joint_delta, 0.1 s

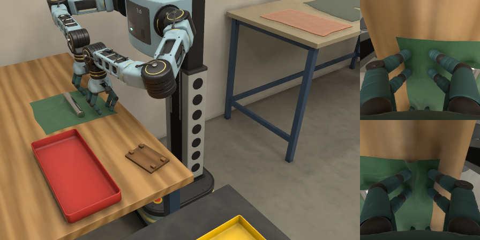R joints 86 31 -100 120 81 -82 -89, 346 -51 15, 0 0 -100, -100 1 0, 25, tips 19 -21 131, 19 21 131, -19 21 131, -19 -23 131. L joints 69 47 -83 127 73 -92 -102, 349 125 15, 0 0 -100, 100 -1 0, 27, tips 19 21 131, 19 -22 131, -19 -22 131, -19 21 131. Torso joints 679. Base. Camera 706 1212 685, -46 -70 -55, -84 55 0

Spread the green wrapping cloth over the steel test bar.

R498498500487503501489491t500505500i500497500m500496500r500505500 L499498499488496504492492t500496500i500504500m500504500r500496500 B500500500
